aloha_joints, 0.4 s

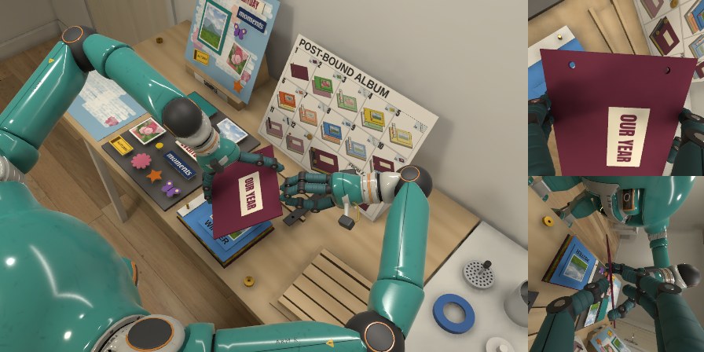R joints 93 69 -56 75 157 -99 -92, 476 -169 221, -53 77 -35, -27 24 93, 17, tips 0 -18 145, 12 16 146, -12 16 146. L joints 125 50 -77 117 -97 70 57, 470 -47 162, 33 -32 -89, 66 -59 46, 126, tips 0 88 137, 12 -86 139, -12 -86 139. Torso joints 387. Base. Camera 47 -483 963, 46 41 -79, 67 -74 1
[2.181, 0.874, -1.340, 2.034, -1.692, 1.220, 0.987, 1.00, 0.000, 0.088, 0.137, 0.012, -0.086, 0.139, -0.012, -0.086, 0.139, 1.625, 1.211, -0.969, 1.311, 2.738, -1.730, -1.611, 0.13, 0.000, -0.018, 0.145, 0.012, 0.016, 0.146, -0.012, 0.016, 0.146, 0.387, 0.000, 0.000, 0.000]

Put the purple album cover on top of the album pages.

[2.167, 0.841, -1.377, 1.997, -1.602, 1.313, 1.168, 1.00, 0.000, 0.062, 0.147, 0.012, -0.067, 0.147, -0.012, -0.065, 0.147, 1.755, 1.234, -1.023, 1.324, 2.566, -1.672, -1.435, 0.23, 0.000, -0.024, 0.145, 0.012, 0.023, 0.146, -0.012, 0.023, 0.146, 0.387, 0.000, 0.000, 0.000]
